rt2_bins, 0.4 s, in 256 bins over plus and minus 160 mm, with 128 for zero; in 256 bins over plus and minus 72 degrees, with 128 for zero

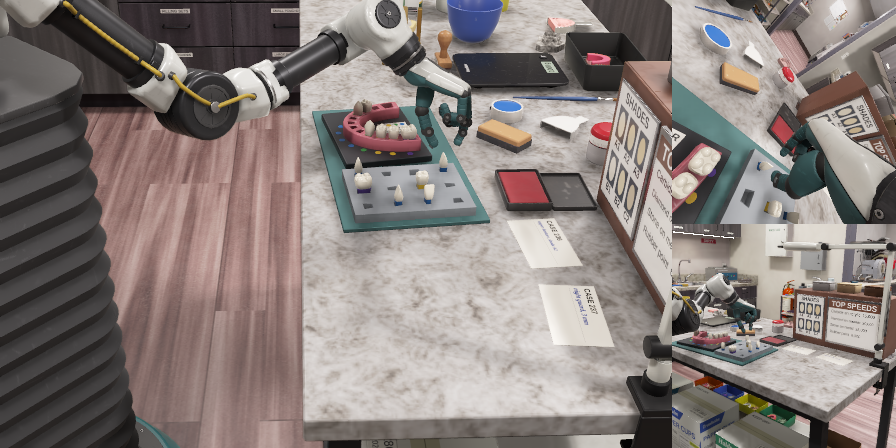R 556 -480 81, -14 -22 -97, 72 -69 5, 13, tips 15 27 124, 15 67 125, 6 44 74, -10 40 66, -22 40 59. Base. Camera -489 -1150 706, 64 55 -54, 66 -75 1

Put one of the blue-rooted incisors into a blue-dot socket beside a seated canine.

0 128 128 116 127 128 128 222 128 128 128 128 128 128 128 128 128 128 128 128 128 128 128 128 128 128
